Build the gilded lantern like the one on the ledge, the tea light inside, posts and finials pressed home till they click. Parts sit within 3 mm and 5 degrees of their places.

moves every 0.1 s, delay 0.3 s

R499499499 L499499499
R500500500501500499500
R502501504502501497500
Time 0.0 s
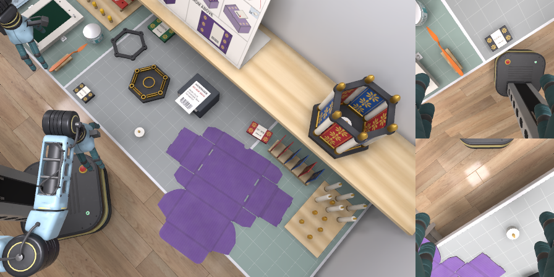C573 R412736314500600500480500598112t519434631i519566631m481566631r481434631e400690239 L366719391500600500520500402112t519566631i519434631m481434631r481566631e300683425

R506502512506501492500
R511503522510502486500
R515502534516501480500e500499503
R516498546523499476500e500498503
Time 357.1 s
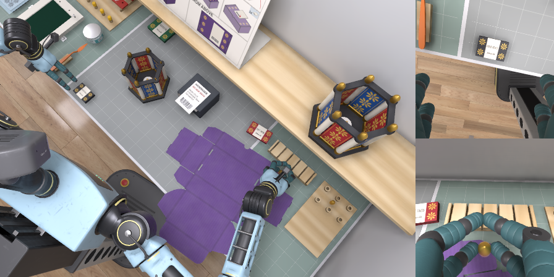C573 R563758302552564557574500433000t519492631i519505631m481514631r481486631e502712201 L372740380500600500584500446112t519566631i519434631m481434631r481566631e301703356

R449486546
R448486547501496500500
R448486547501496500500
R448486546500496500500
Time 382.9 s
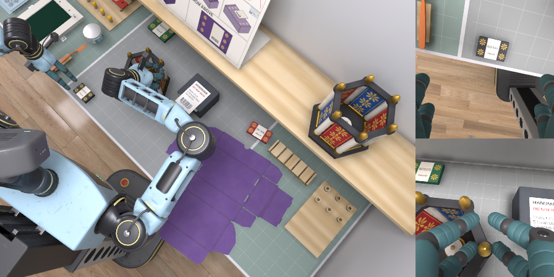C573 R457745383541574553579500439012t519485631i519513631m481516631r481484631e495696306 L372741380500600500584500446112t519566631i519434631m481434631r481566631e301703357

hold
hold
hold
Rt500505500i500494500m500495500r500506500
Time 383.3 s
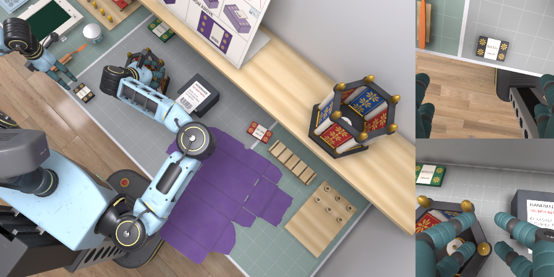C573 R457742383541574553579500439020t519482631i519518631m481519631r481481631e495695306 L372741380500600500584500446112t519566631i519434631m481434631r481566631e301703357

hold
Rt500505500i500494500m500495500r500506500
Rt500505500i500494500m500495500r500506500
Rt500505500i500494500m500495500r500506500
Rt500505500i500494500m500495500r500506500
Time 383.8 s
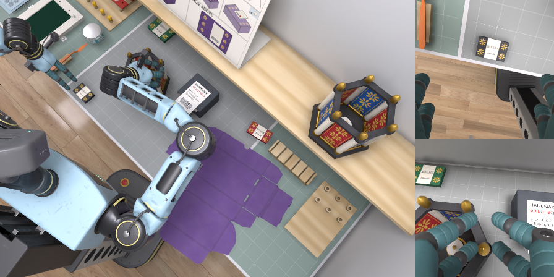C573 R457742383541574553579500439011t519486631i519513632m481514631r481486631e495695306 L372741380500600500584500446112t519566631i519434631m481434631r481566631e301703357

Rt500505500i500494500m500495500r500506500
Rt500505500m500495500r500505500
Rt500502500i500498500m500497500r500502500
R500500499t500505497i500490495m500492496r500509495
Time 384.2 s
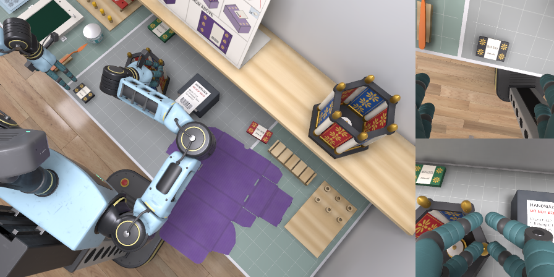C573 R457742383541574553579500439000t519492631i519507632m481509631r481492631e495695306 L372741380500600500584500446112t519566631i519434631m481434631r481566631e301703357

R501501499t500503498i500493497m500496498r500505497
Rt500505498i500492496m500495497r500506497
R501504499m500497499
R501507499i500493497m500498499r500504498
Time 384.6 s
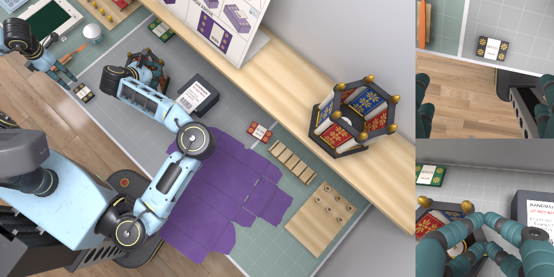C573 R457742383541574553579500439000t519493631i519505632m481505630r481496630e495695306 L372741380500600500584500446112t519566631i519434631m481434631r481566631e301703357

R501511499t500504498r500503498
R501514499m500499499
R501515499t500503498i500494497m500499499r500502499
R501514499m500499499
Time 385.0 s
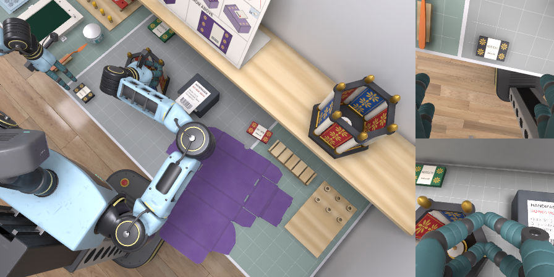C573 R457742383541574554579500439000t519494631i519506632m481505630r481495630e495695306 L371740380500600500584500446112t519566631i519434631m481434631r481566631e301703357

hold
Rt500503499m500499500
Rr500502500
Rm500499500
R501511498t500503499i500495498
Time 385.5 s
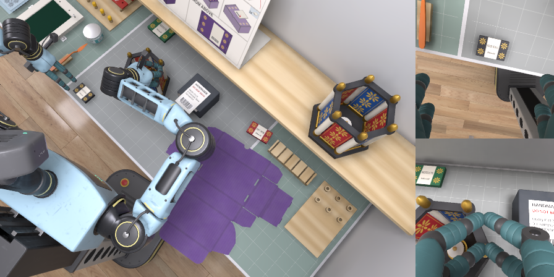C573 R457743383541574554579501439000t519493631i519505631m481507629r481494629e495696306 L371741380500600500584500446112t519566631i519434631m481434631r481566631e301703357

R501507498t500500499i500499498m500502500r500498500
R501503497t500495500i500506500m500507502r500492502
Rt500492500i500510500m500510502r500488502
R501504498r500490502
R501505498m500505501
R500504498i500502500m500501501r500499500
R499504498r500501500
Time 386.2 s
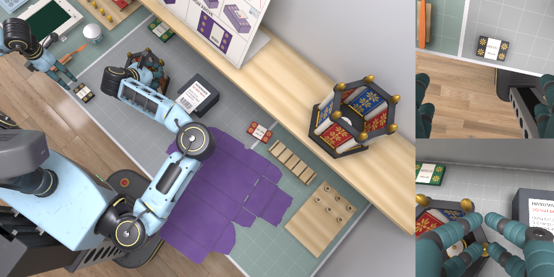C573 R457744383540575553579500439008t519487631i519511631m481514630r481486631e495696306 L371741380500600500584500446112t519566631i519434631m481434631r481566631e301703356

Rt500501500m500499500r500502500
Ri500499500m500499500
R501498499m500499500r500502500
R501495498m500499500
